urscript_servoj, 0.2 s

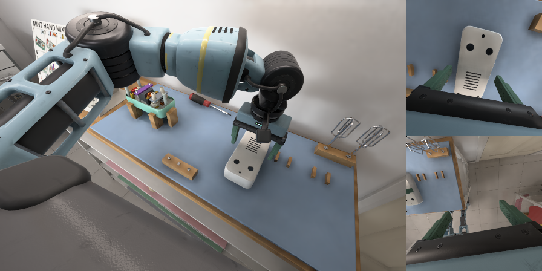R joints 153 62 -91 103 -64 115 -133, 417 -350 297, 0 0 -100, 0 -100 0, 110. L joints 129 15 -100 93 -79 83 -111, 491 24 78, 0 0 -100, 12 99 0, 98. Torso joints 405. Base. Head 25 48. Camera 186 33 428, 61 28 -74, 42 -91 0
servoj([2.6696, 1.0805, -1.5923, 1.8044, -1.1233, 2.0099, -2.3191]) # right
rq_move(0) # right
servoj([2.2435, 0.2699, -1.7423, 1.6169, -1.3760, 1.4477, -1.9442]) # left
rq_move(29) # left
set_torso([0.405])
set_base([0.000, 0.000, 0.0000])
set_head([0.4368, 0.8378])

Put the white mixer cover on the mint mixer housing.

servoj([2.2313, 0.2719, -1.7497, 1.6250, -1.3890, 1.4363, -1.9375]) # left
set_base([0.000, 0.000, 0.0001])
set_head([0.4342, 0.8381])
